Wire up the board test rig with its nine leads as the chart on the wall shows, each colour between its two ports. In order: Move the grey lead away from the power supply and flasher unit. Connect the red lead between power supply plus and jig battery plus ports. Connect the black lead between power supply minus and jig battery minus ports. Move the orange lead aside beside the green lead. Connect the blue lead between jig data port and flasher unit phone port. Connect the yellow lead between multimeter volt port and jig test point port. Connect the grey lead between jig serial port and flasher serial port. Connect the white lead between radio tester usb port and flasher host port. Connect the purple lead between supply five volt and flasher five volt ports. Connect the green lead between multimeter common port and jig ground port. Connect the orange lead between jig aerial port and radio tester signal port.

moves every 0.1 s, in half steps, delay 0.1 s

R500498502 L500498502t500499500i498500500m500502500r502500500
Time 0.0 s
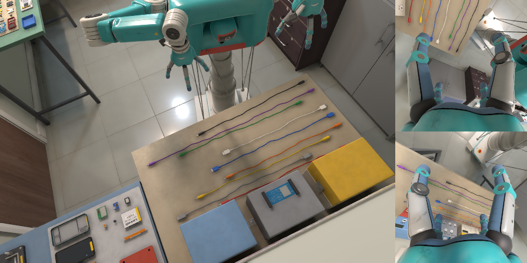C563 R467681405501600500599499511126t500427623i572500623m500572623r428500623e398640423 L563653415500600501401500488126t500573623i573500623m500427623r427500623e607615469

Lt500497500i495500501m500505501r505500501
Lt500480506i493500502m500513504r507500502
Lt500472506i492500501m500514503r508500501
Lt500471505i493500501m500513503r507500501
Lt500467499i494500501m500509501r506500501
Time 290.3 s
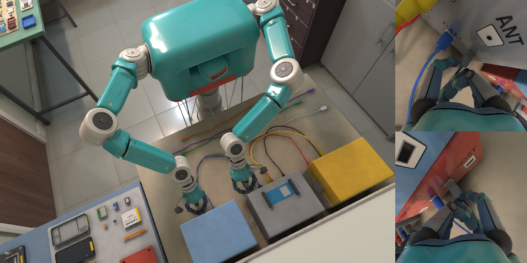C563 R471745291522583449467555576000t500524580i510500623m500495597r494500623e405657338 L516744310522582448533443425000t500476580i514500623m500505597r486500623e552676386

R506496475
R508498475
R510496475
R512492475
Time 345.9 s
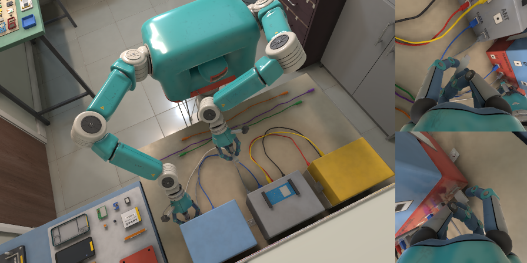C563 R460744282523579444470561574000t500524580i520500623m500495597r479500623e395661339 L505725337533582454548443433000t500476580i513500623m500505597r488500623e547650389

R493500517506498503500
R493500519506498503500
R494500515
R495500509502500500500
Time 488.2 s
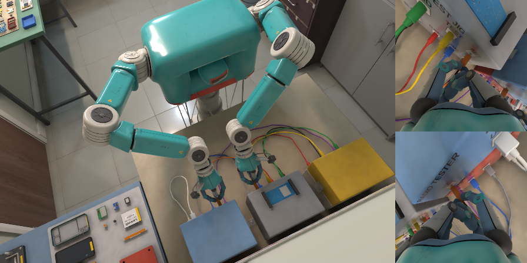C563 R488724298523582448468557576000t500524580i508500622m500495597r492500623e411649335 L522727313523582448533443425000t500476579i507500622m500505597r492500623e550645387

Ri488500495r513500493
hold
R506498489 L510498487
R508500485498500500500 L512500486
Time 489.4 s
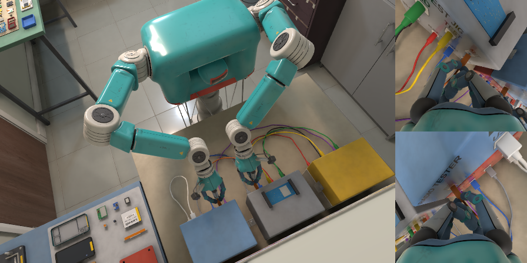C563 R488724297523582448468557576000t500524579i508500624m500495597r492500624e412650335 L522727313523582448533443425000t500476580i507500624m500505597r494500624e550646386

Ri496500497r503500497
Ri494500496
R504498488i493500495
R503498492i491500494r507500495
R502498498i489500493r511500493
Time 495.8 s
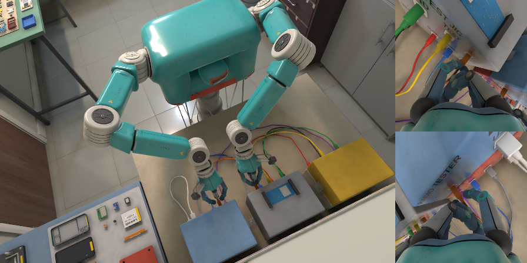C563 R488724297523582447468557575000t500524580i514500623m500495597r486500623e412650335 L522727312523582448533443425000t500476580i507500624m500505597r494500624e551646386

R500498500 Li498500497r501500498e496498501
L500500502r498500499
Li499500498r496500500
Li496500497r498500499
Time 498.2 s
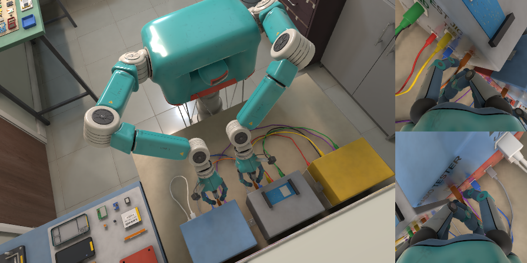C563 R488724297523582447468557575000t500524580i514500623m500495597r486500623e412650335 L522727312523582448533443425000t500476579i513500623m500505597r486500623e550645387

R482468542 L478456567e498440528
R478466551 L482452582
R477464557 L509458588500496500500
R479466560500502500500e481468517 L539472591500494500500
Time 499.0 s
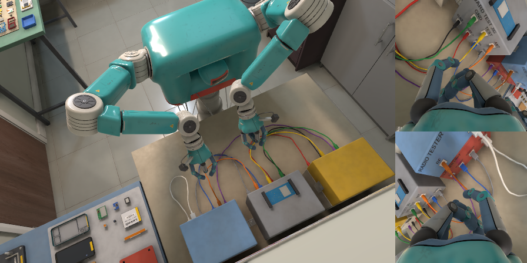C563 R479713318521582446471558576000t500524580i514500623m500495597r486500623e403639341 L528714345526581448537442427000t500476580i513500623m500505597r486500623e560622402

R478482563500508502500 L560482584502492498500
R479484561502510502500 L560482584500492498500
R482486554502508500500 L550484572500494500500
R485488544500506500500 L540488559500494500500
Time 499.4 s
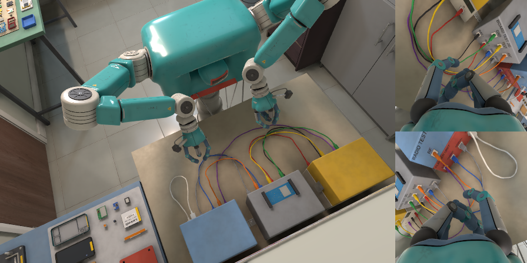C563 R474710332517582445476557578000t500524580i514500623m500495597r486500623e403635343 L542711364529582450541442430000t500476580i513500623m500505597r486500623e570615414

R489490533500504500500 L530490543
R493494521 L520492529
R496496512500502500500 L510494514502498500500
L503498505
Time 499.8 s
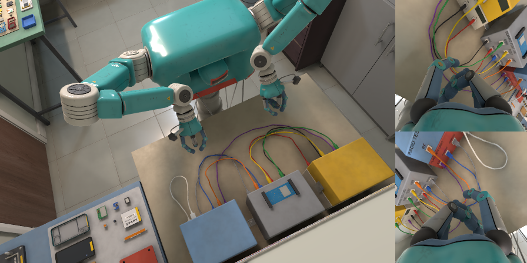C563 R472708339515582445478557579000t500524580i514500623m500495597r486500623e404633344 L549709374530582450543442431000t500476580i513500623m500505597r486500623e577612422

hold
hold
hold
hold
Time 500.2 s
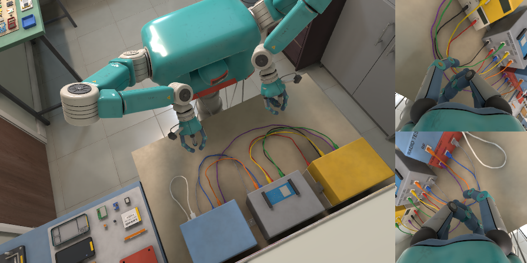C563 R472708340515582444479557579000t500524580i514500623m500495597r486500623e404633344 L549709375530582451544443431000t500476579i513500623m500505597r486500623e578612422

R498496502
R497494506
hold
hold
hold
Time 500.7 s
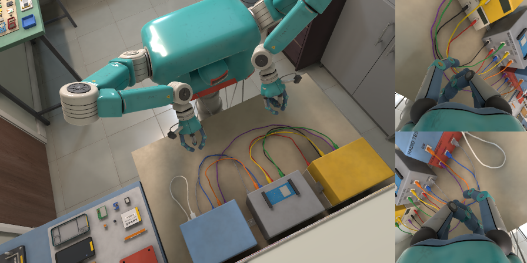C563 R471708340515582444479557579000t500524580i514500623m500495597r486500623e404632345 L549709375530582451544443431000t500476580i513500623m500505597r486500623e577612422

Lt500504513m500506495
Lt500529537i509500500m500479523r492500500
Lt500548542i517500500m500471524r484500500
Lt500555540i523500500m500460521r478500500
Lt500552520i525500500m500464507r475500500
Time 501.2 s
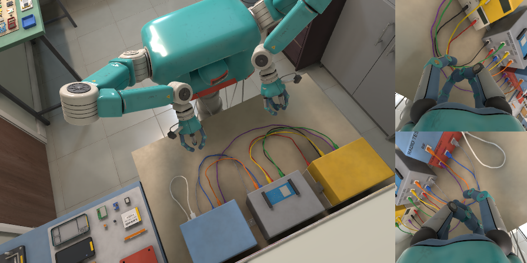C563 R471708340515582445479557579000t500524580i514500623m500495597r486500623e404632344 L549709375530582451544443431003t500502612i522500623m500486619r478500623e577612422

Lt500537505i529500500m500464503r472500500
Lt500535501i531500500m500469501r469500500
Lt500534500i532500500m500468500r468500499
Lt500524500i522500500
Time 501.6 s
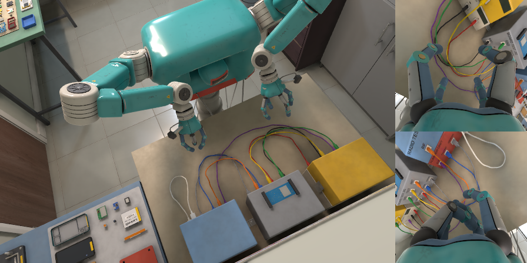C563 R471708340515582445479557579000t500524580i514500623m500495597r486500623e404632344 L549709375530582451544443431095t500554624i555500624m500446624r446500624e577612422

Lt500513499i512500499r487500499
Rt500498509i498500500m500493492r501500500 Lm500495499
Rt500474536i507500500m500522525r493500500 Lr498500500
Rt500448543i515500500m500534526r485500500
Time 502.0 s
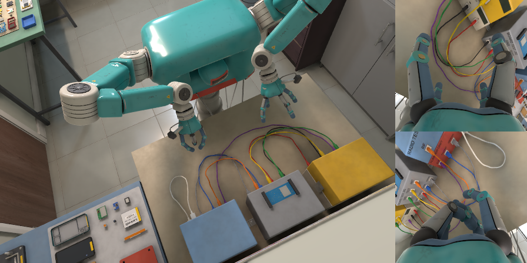C563 R471708340515582445479557579000t500524580i513500623m500495597r487500623e404632344 L549709375530582451544443431126t500572623i572500623m500428623r427500623e577612422

Rt500445541i519500500m500536520r481500500
Rt500447521i522500501m500530507r478500501
Rt500467504i525500501m500528503r475500501
Rt500473501i532500500m500534501r468500500
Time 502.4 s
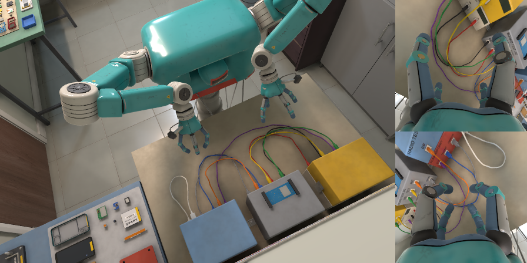C563 R471708340515582445479557579043t500471623i530500623m500528622r470500624e404632344 L549709375530582451544443431126t500573623i572500623m500428623r427500623e577612422

Rt500468499i534500499m500534500r466500499
Rt500474500i527500499m500527499r473500499
Rt500482499
Rt500494499i507500499m500507499r494500499
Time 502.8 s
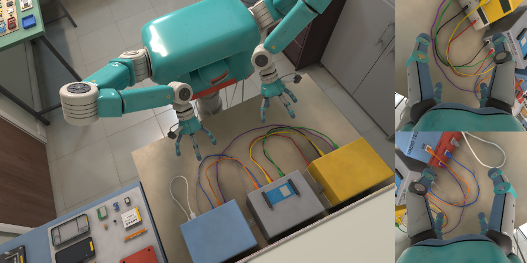C563 R471708340515582445479557579124t500431624i569500624m500569624r431500624e404632344 L549709375530582451544443431126t500573623i572500623m500428623r427500623e577612422

Rt500498499
hold
hold
hold
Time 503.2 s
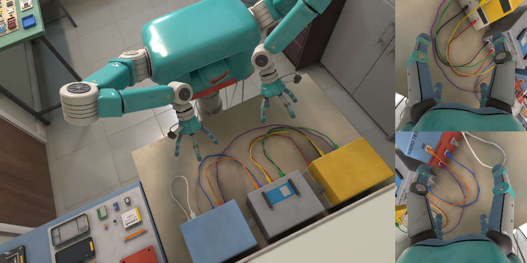C563 R471708340515582445479557579126t500427623i573500623m500573623r428500624e404632344 L549709375530582451544443431126t500573623i572500623m500428623r427500623e577612422

hold
hold
hold
hold
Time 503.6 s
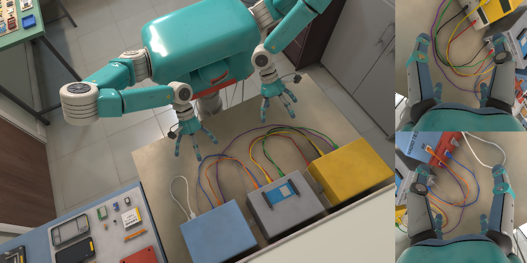C563 R471708340515582445479557579126t500427623i573500623m500573623r428500624e404632344 L549709375530582451544443431126t500573623i572500623m500428623r427500623e577612422

hold
hold
hold
hold
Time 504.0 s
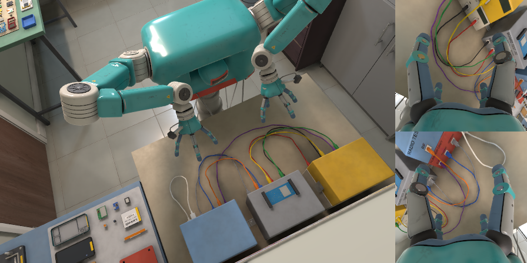C563 R471708340515582445479557579126t500427623i573500623m500573623r428500623e404632344 L549709375530582451544443431126t500573623i572500623m500428623r427500623e577612422

done
